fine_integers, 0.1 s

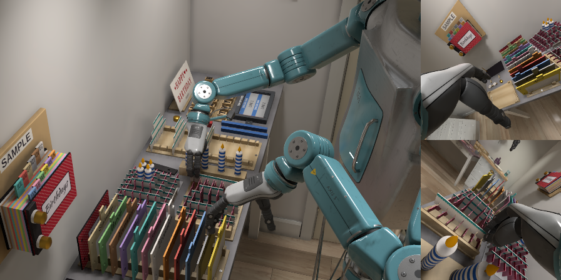R 488 -185 68, 4 15 -99, 24 96 16, 0, tips 14 40 124, 23 53 125, 6 53 125. L 390 230 267, 0 0 -100, -100 0 0, 96, tips 15 12 123, 21 -106 124, 4 -106 125. Base. Camera 480 1007 1016, -2 -82 -57, -100 0 3
48803,-18467,6794,3812,30875,2405,0,1426,4048,12366,2311,5294,12525,616,5273,12544,39023,22992,26671,22218,-22209,-4,9600,1522,1199,12310,2118,-10567,12423,410,-10621,12529,0,0,0

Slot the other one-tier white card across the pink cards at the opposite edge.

48798,-18461,6246,3814,30883,2394,0,1390,4847,12076,2236,4930,12397,562,4897,12289,39037,23001,26664,22219,-22208,-6,9600,1522,1199,12310,2118,-10567,12423,410,-10621,12529,-2,2,0
